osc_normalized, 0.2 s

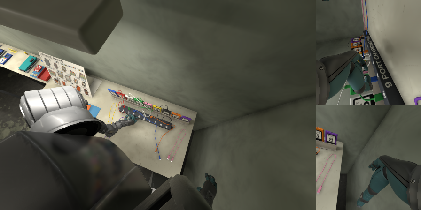R 251 -266 257, -1 0 -100, 100 0 -1, 96, tips 15 -12 123, 21 106 124, 4 106 125, -13 107 122. L 156 337 63, 70 56 -44, -65 76 -8, 8, tips 14 -31 106, 18 -64 108, 6 -44 65, -10 -42 58. Base. Camera 191 42 971, 19 25 -95, 80 -59 0

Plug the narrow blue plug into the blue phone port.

[0.000, 0.000, 0.000, 0.000, 0.000, 0.000, -1.00, 0.000, 0.000, 0.000, 0.000, 0.000, 0.000, 0.000, 0.000, 0.000, 0.000, 0.000, 0.000, -0.052, -0.155, 0.057, -0.159, 0.151, 0.048, 0.77, 0.009, -0.003, -0.006, 0.000, 0.000, 0.000, 0.000, 0.002, 0.016, 0.000, 0.007, 0.017, 0.000, 0.000, 0.000]
